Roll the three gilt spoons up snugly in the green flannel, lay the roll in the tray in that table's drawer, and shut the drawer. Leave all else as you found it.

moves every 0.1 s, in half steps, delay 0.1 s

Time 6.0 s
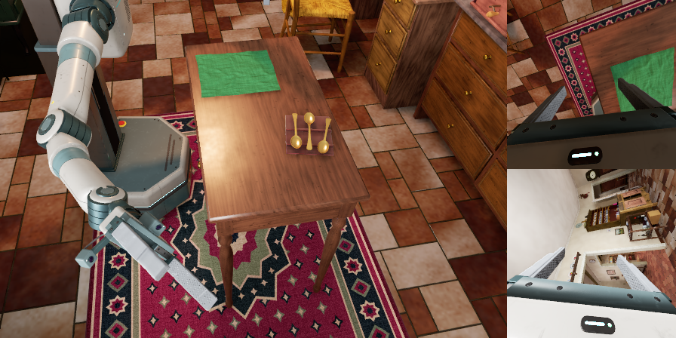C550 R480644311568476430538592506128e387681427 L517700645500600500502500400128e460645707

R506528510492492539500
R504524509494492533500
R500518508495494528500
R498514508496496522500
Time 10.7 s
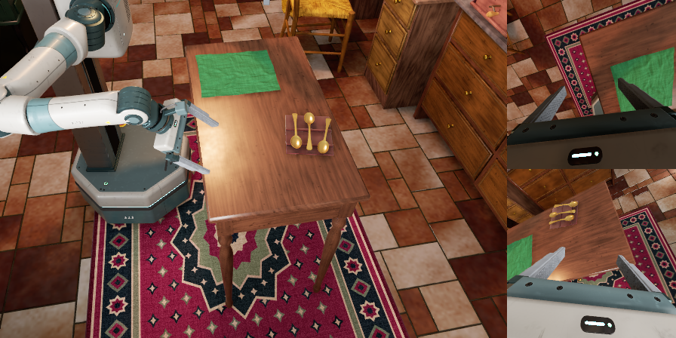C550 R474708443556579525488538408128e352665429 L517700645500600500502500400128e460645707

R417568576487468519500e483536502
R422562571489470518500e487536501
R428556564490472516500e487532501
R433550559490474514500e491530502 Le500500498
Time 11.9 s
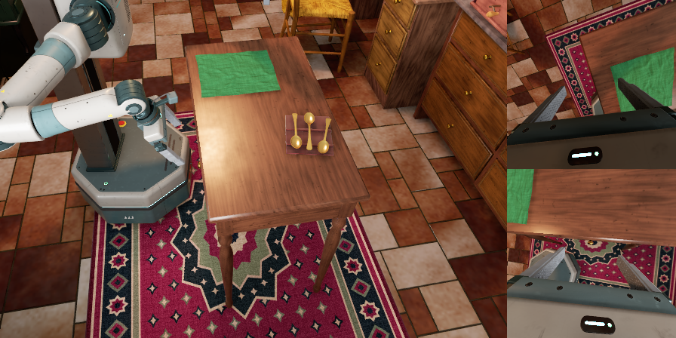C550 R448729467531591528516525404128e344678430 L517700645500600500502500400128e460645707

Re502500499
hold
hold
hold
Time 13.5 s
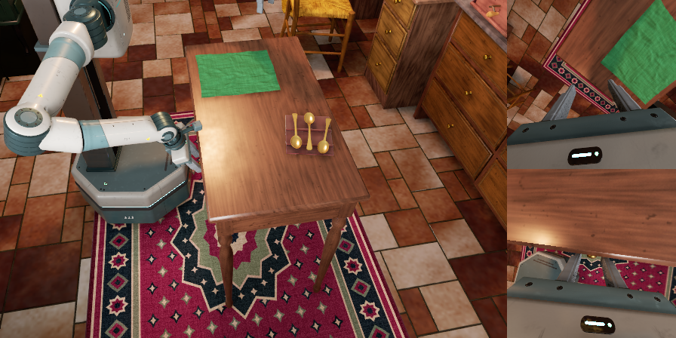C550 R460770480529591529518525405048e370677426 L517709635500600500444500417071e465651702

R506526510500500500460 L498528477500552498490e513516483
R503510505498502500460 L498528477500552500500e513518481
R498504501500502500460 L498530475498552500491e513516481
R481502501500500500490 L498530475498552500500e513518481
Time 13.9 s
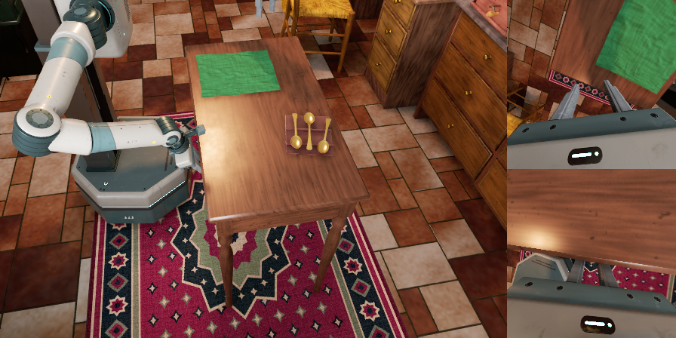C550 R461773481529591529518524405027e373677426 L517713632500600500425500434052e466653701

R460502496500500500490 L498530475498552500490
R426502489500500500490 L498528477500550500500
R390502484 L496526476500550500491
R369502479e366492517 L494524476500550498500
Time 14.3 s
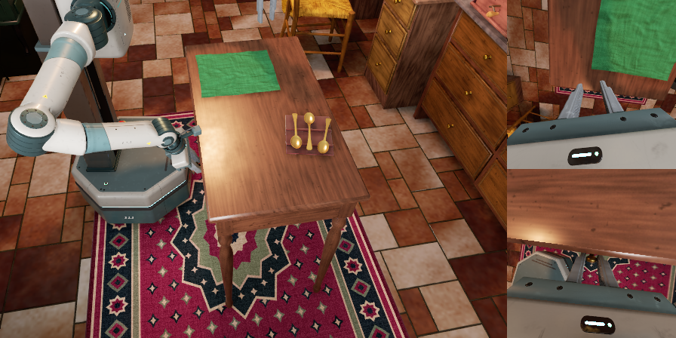C550 R457773480530591529518525405027e368677426 L518718628500600500410500457033e468656698

R359502476e359490526 L496526476500550498500
R359502476e359488534 L496520483500536500500
R361502477e358480540 L498512491
R361502477e360474549 L499504498500508500500
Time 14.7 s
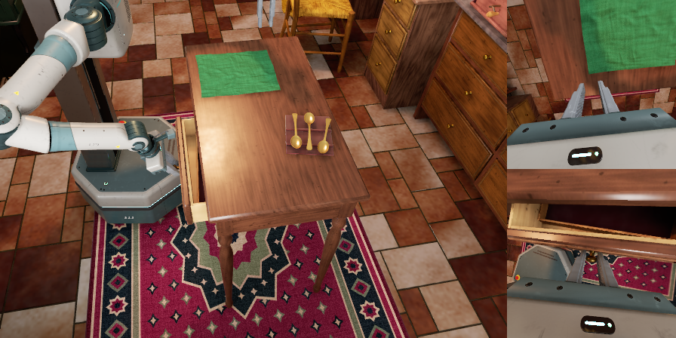C550 R437773477531590530518525405027e347676430 L517721624500600500402500481033e470659695

R363502477497500503500e371470554
R379502481
R399502484
R432502491
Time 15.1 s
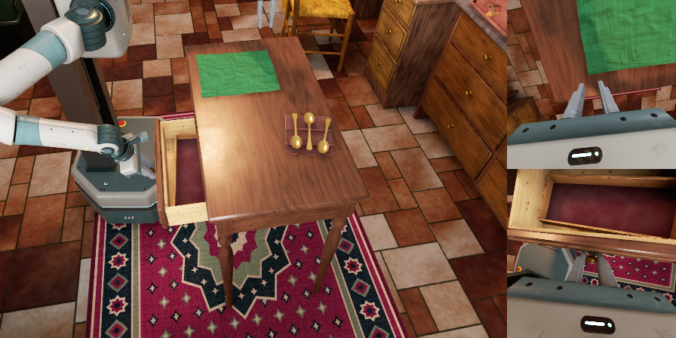C550 R419773473531590530518525405027e327672437 L517721624500600500402500483033e470659695

R458502495
hold
hold
hold
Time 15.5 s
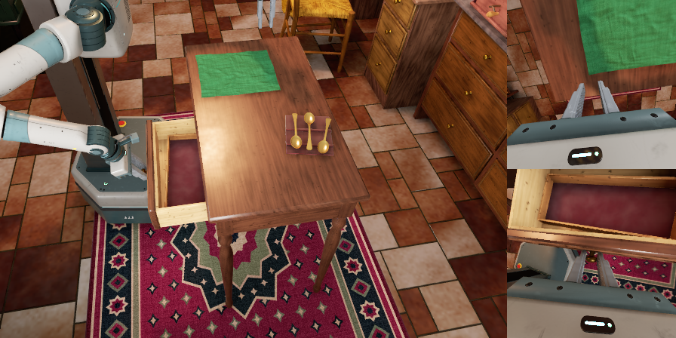C550 R414773472531591530518525405027e320669441 L517722624500600500402500483033e470659695

hold
hold
L495500503
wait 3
R487502501498500501523
hold
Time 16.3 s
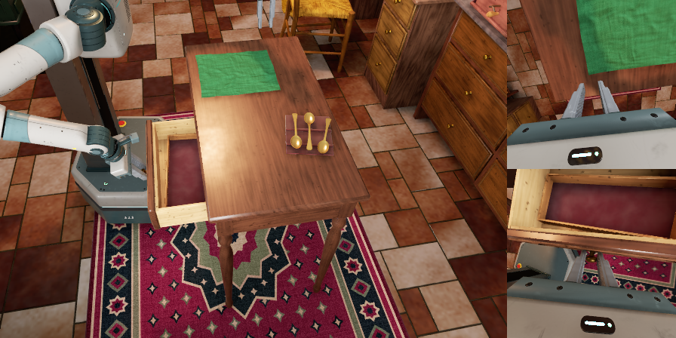C550 R414773472530591530518525405027e320669441 L517722624500600500402500483033e470659695

R492502500498500501500
R498500501
R498494500
R491458494e475482516
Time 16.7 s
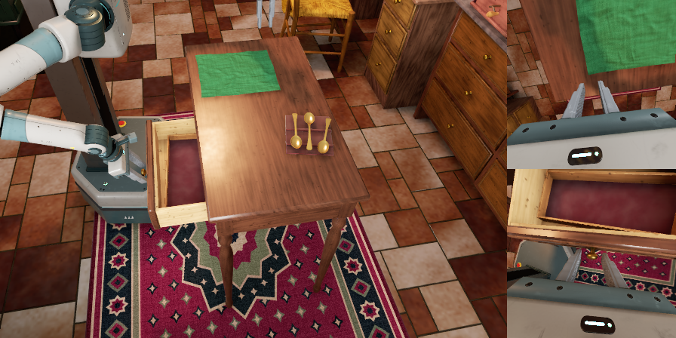C550 R412773472530591529518524405050e320669441 L517721624500600500402500483033e470659695

R485414488e455464532
R489380485e451454537
R503368486498496500500e464454528
R542384496496492499500e514470495
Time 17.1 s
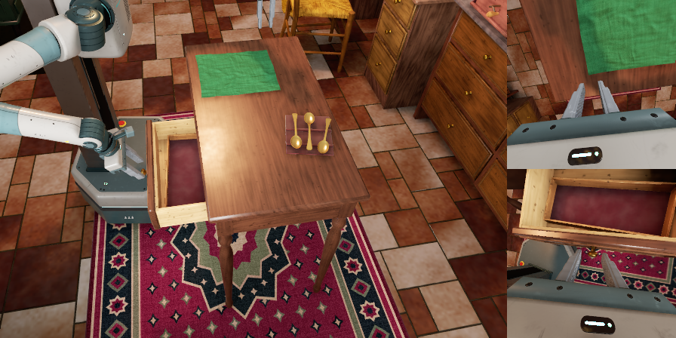C550 R411763470529591528517524405050e315665445 L517721624500600500402500483033e470659695

R581404506496488499500e561488462
R612424514494486499500e605502438
R627434520494486500500e630512428
R631440521494484500500e646518430 L498502501
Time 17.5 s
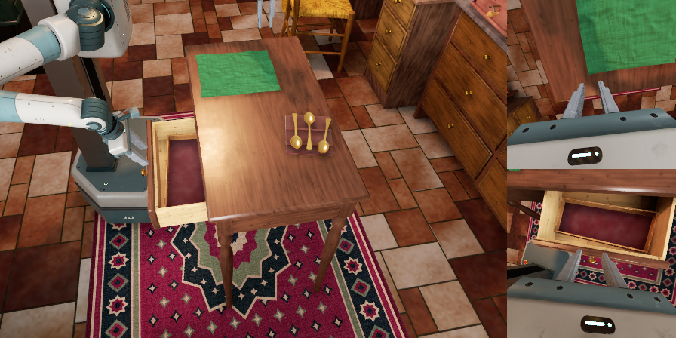C550 R423745470528592528523521405050e325662439 L517721624500600500402500483033e470659695

R632444523492484500500e655524436
R634448524492482498500e660530446
R634454524490480498497
R639460523490478498500
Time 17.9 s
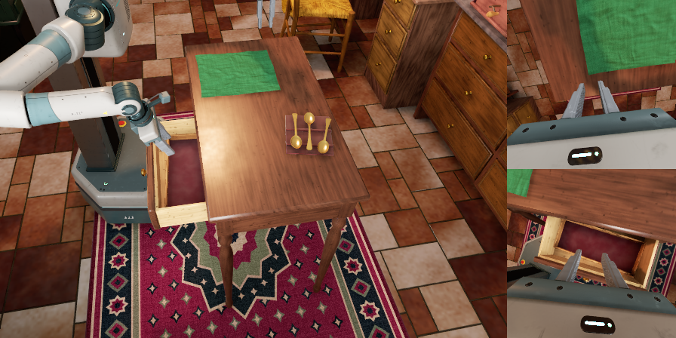C550 R441737473525593526531518407050e343664431 L517721624500600500402500483033e470659695

R639468523488476499500
R641476524486474498500
R640482525486472498500
R640488525484468498500
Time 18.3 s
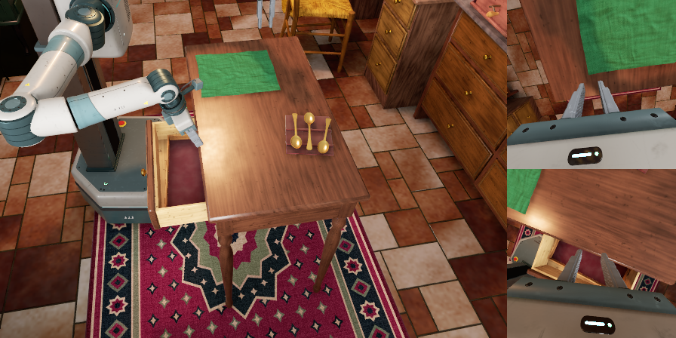C550 R463731476522595524542513410047e370669426 L517721624500600500402500483033e470659695

R640494525484466498496
R642498526482466497500
R642500526482466497500e670526546
R642502526482466497500e662516554
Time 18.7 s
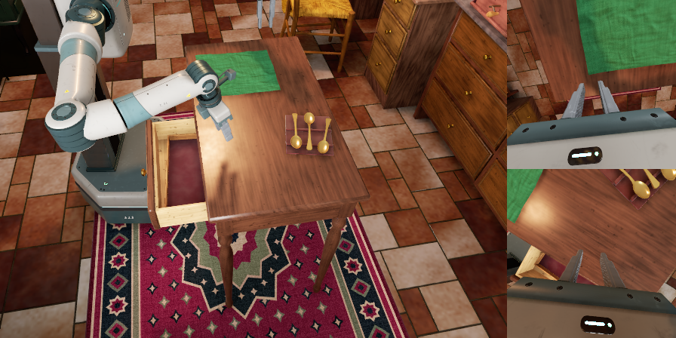C550 R488730480518597519560505420043e404676430 L517721624500600500402500483033e470659695

R642502524482466499495
R642500524482464497500
R642500524482464497500
R641502524482464497500
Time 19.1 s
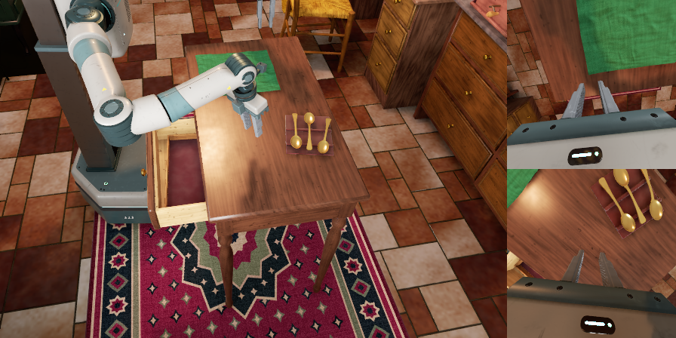C550 R508730483514598514572499431038e422677437 L517721624500600500402500483033e470659695

R642500524482466497496
R643500522480466497500e634484606
R643500522480466497500
R643500522480464497500
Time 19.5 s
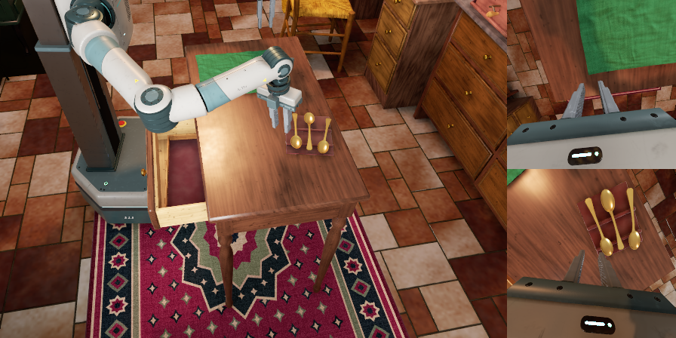C550 R534730487512599508586494449034e449677456 L517721624500600500402500483033e470659695

R641500522480466497496
R629500519482468497500
R613500517484472496500
R598498513486476497500
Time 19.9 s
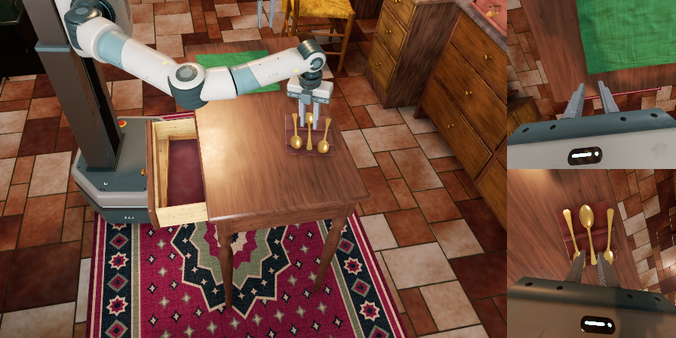C550 R553730490511599502593490464030e463675472 L517722624500600500402500483033e470659695

R566500507
R536500503493490496500
R513500497495496497500
hold
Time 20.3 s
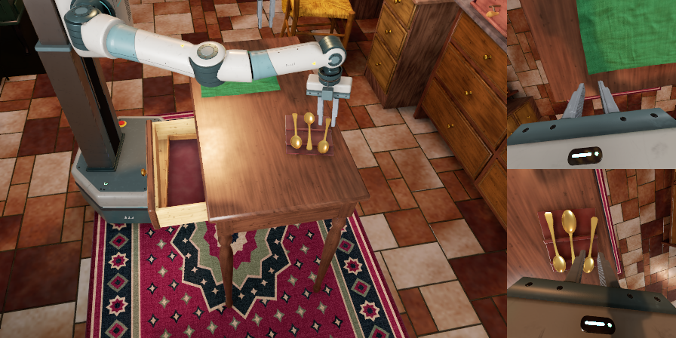C550 R566730492512599498596488475030e473672490 L517722624500600500402500483033e470659695

hold
hold
hold
hold
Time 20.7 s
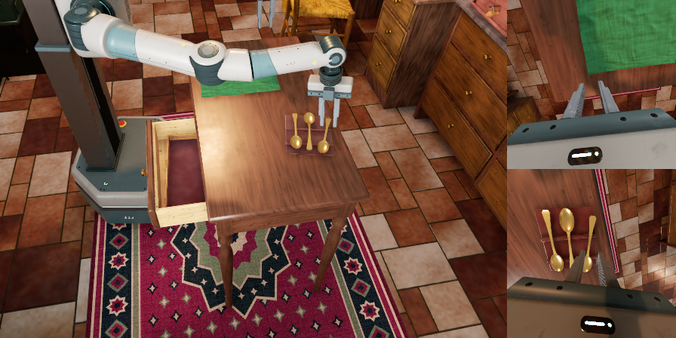C550 R567730492512599497596487476030e473672490 L517721624500600500402500483033e470659695

hold
R492500500
hold
hold
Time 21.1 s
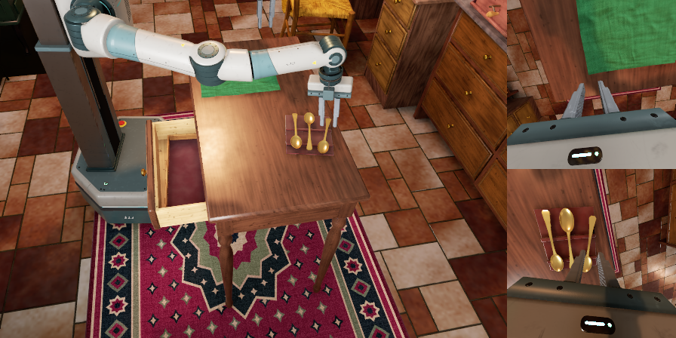C550 R567730492513599497596487476030e473672490 L517721624500600500402500483033e470659695

hold
hold
R494540500
R494576500
R492592498
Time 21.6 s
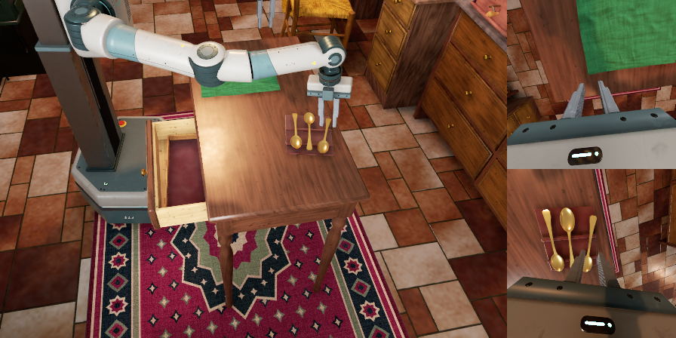C550 R566731492513599497596487476030e472672489 L517721624500600500402500483033e470659695

R496576499
R496548501
R497526503
hold
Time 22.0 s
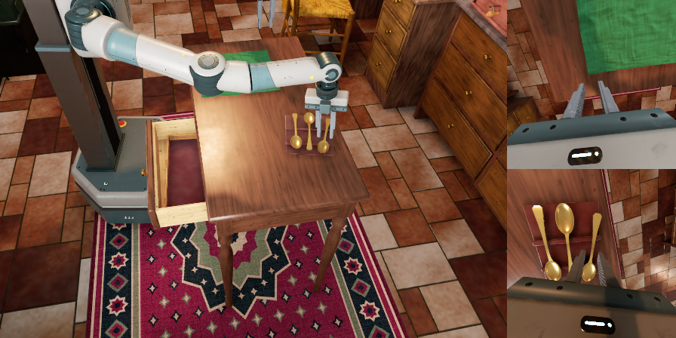C550 R566744491512599497596487476030e472679488 L517722624500600500402500483033e470659695

hold
R496502501
R496500501500500500470
hold
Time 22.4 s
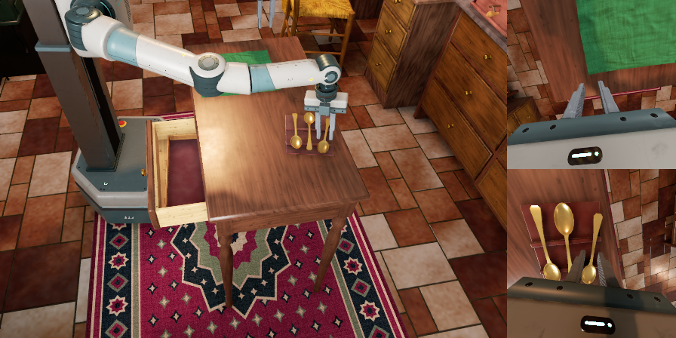C550 R566745492512599497596487476030e472680488 L517721624500600500402500483033e470659695

hold
hold
hold
R496496501
R495486503
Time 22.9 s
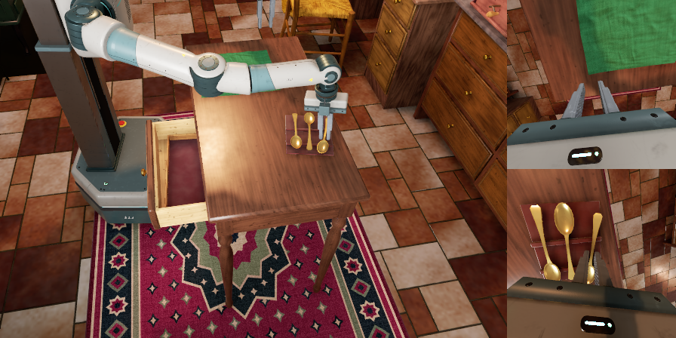C550 R566745491512599497596487476013e472680488 L517721624500600500402500483033e470659695

R492456508e503470503
R482428522500496500500
R458428553500492502500
R433448586501488504500
